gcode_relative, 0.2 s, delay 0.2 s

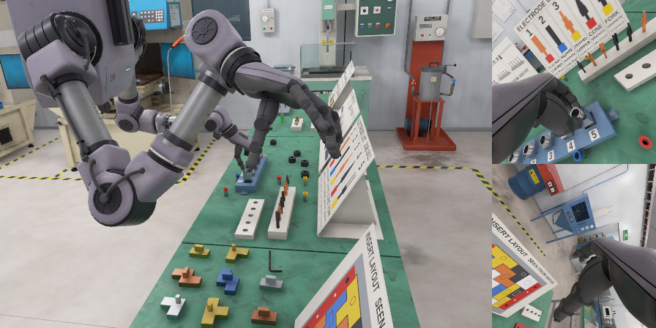R 483 -506 468, 2 -57 -82, 96 -23 19, 96, tips 15 -12 123, 26 105 124, 5 106 125, -16 106 122, -40 102 103. L 377 366 90, -1 0 -100, -99 11 1, 15, tips 15 -31 124, 22 -62 125, 5 -60 125, -12 -43 56, -28 -40 51. Base. Camera 444 -1020 666, -5 93 -38, 100 3 -6

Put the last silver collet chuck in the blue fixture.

T2 G91 G1 X0.2 Y-0.2 Z-3.8 A0.0 B0.0 C0.0 S0.4
